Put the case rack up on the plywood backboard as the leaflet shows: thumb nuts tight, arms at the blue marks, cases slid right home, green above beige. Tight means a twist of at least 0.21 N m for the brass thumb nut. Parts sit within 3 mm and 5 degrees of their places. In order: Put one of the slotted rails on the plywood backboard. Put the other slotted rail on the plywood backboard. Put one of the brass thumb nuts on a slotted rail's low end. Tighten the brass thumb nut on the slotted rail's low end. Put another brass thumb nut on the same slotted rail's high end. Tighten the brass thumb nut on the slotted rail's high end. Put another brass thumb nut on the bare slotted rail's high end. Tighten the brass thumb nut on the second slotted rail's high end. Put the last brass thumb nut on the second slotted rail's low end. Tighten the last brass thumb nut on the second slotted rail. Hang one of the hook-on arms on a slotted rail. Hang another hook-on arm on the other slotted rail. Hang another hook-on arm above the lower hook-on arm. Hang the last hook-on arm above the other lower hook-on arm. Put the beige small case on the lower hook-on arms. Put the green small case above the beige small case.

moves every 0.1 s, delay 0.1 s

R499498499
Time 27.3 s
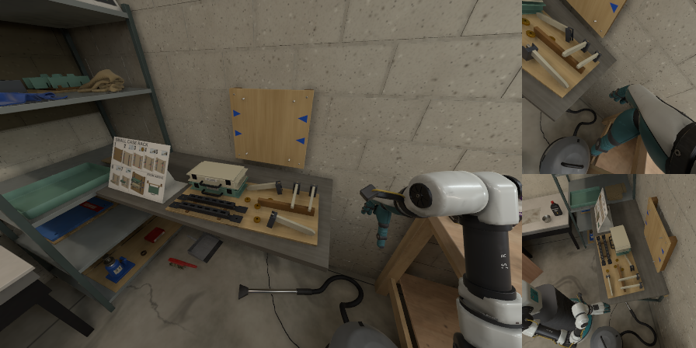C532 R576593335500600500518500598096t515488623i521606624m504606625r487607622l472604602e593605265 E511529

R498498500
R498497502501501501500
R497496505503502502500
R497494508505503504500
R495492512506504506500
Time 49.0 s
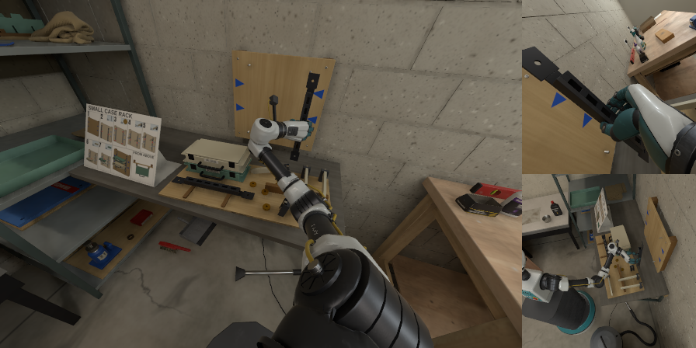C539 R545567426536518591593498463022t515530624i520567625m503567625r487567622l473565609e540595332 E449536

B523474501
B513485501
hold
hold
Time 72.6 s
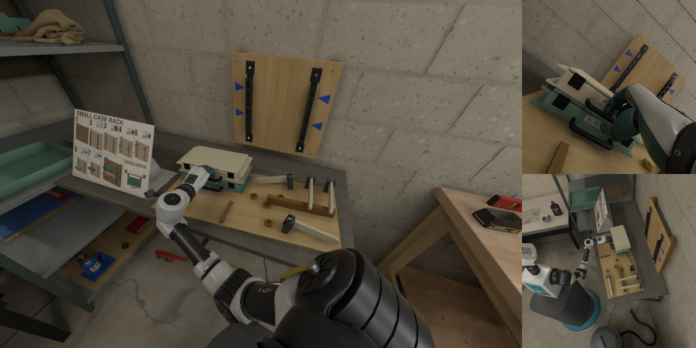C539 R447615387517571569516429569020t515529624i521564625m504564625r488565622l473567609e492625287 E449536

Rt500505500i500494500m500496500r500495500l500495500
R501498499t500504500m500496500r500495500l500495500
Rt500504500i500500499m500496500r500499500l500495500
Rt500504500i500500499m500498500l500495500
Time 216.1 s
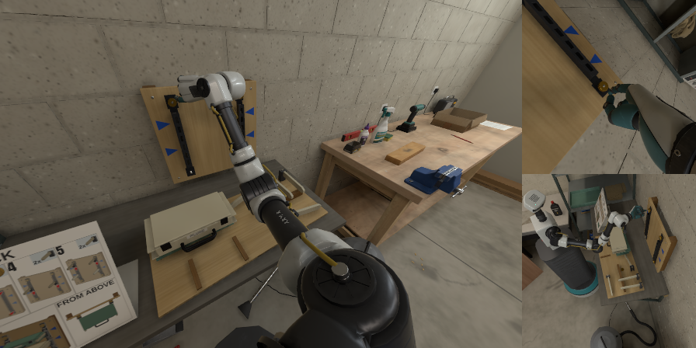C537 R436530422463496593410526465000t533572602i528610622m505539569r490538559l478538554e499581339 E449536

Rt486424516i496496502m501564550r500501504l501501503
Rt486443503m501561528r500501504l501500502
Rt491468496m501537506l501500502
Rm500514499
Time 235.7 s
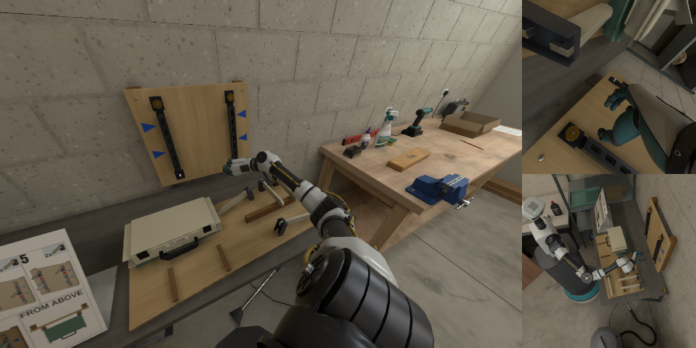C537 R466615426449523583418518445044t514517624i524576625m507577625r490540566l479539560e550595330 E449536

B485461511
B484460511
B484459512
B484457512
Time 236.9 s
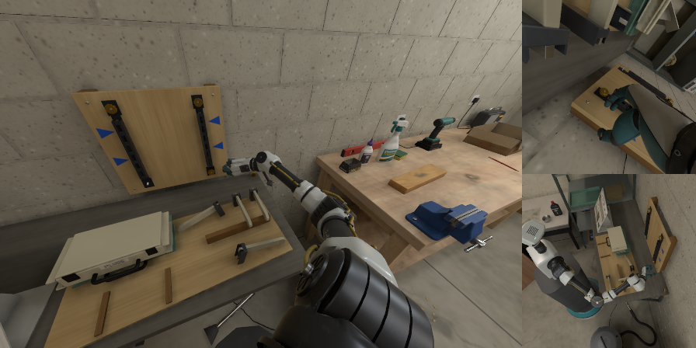C537 R466615425449523583418518445044t514517624i524576625m507577625r490540566l479539560e549595329 E449536

B485463511
B486465510
B487467509
B488469509
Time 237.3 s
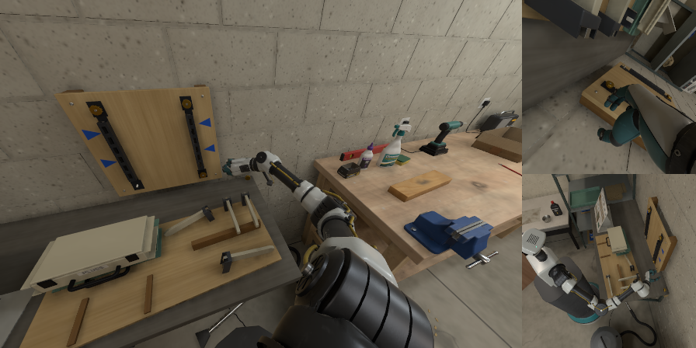C537 R466615425449523583418518445044t514517624i524576625m507577625r490540566l479539560e549595330 E449536

B489472508
B490475507
B492478506
B493482506
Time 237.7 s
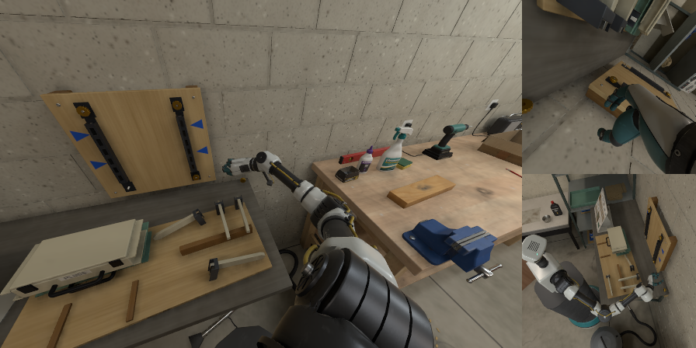C537 R466615425449523583418518445044t514517624i524576625m507577625r490540566l479539560e550595330 E449536

B494485505
B495488503
B497492502
B498496501
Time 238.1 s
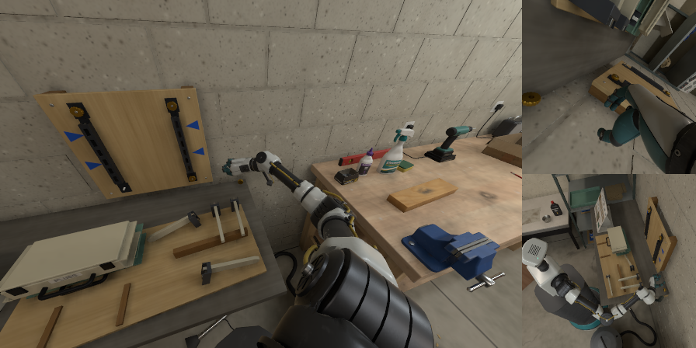C537 R466615425449523583418518445044t514517624i524576625m507577625r490540566l479539560e550595330 E449536

hold
hold
hold
hold
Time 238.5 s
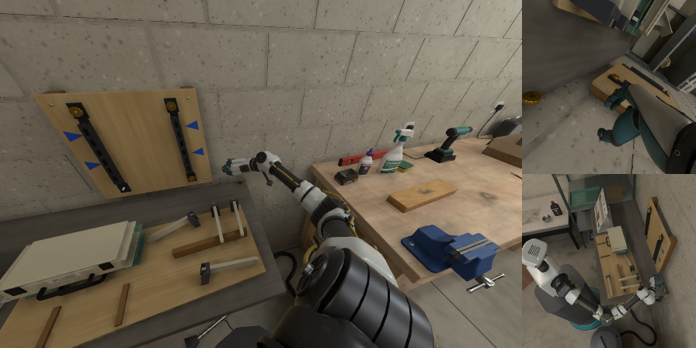C537 R466615425449523583418518445044t514517624i524576625m507577625r490540566l479539560e551595331 E449536

hold
R500501499
R500507498e500508501
R499516498e501516502
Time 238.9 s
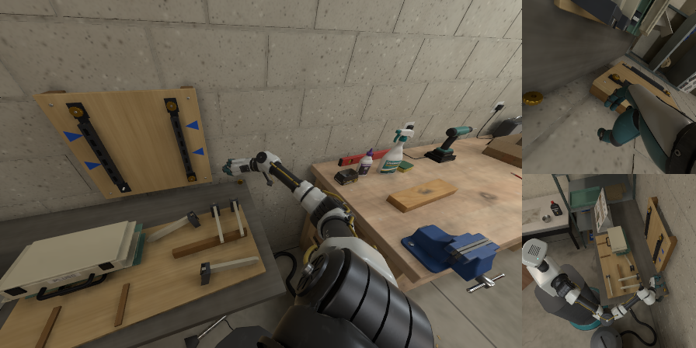C537 R466615426449523583418518445044t514517624i524576625m507577625r490540566l479539560e551595331 E449535

R500525498e501523502
R500526499e500523502
R500523499e501521502
R499520498e502519503
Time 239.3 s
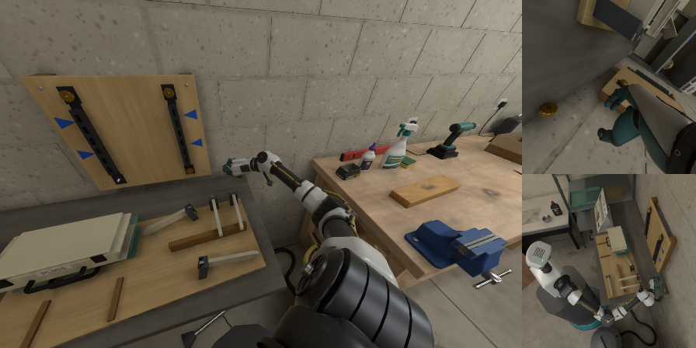C538 R468617424449523583418518445044t514517624i524576625m507577625r490540566l479539560e553594329 E449536

R499516498e503517503
R500509498e505513504
hold
R500497498
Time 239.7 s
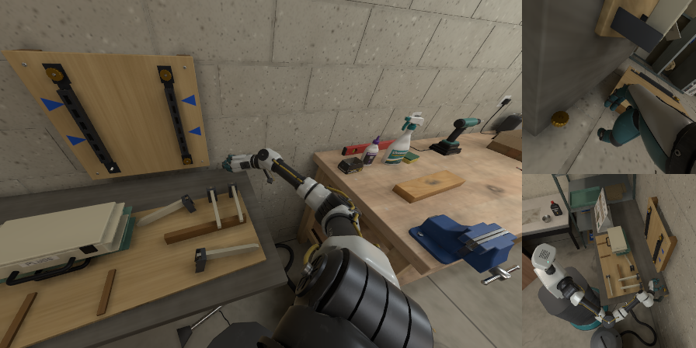C539 R471614422449523583418518445044t514517624i524576625m507577625r490540566l479539560e558592328 E449536

hold
hold
hold
hold
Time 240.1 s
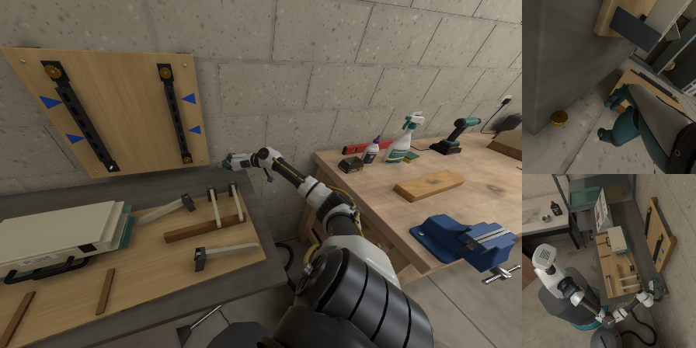C539 R471614422449523583418518445044t514517624i524576625m507577625r490540566l479539560e558592329 E449536

E511500
E533500
E555500
E560500
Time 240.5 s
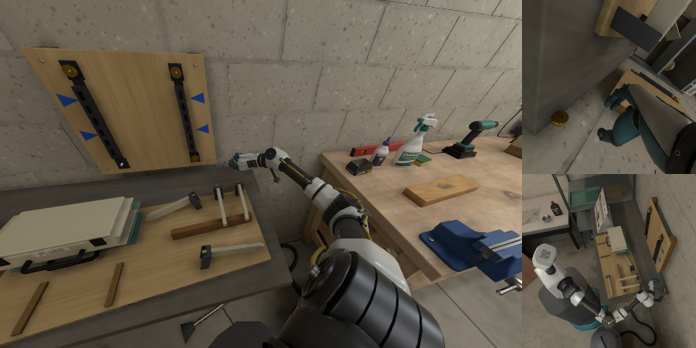C539 R484614423455523586415518451044t514517624i524576625m507577625r490540566l479539560e565592324 E453536

E544500
hold
hold
hold
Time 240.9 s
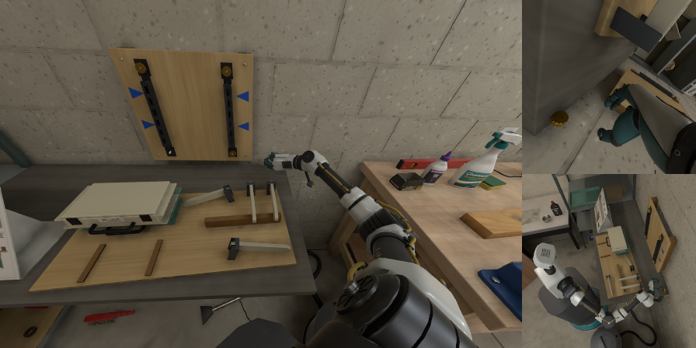C539 R520614423471523593407518467044t514517624i524576625m507577625r490540566l479539560e581592311 E463536

hold
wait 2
R506501497497502504500
R512504496493505509500
R520509496491508513500
